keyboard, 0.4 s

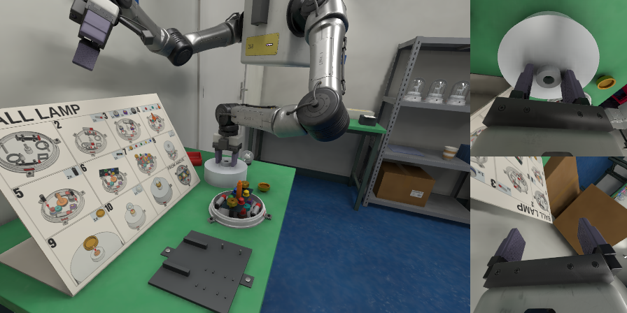R -307 -23 507, -2 76 -65, 63 -50 -60, 94. L -11 310 757, 0 100 0, 94 0 -34, 50. Base. Camera 380, 2 36 93, 100 -7 0

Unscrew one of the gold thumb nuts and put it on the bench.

L> r15 s1
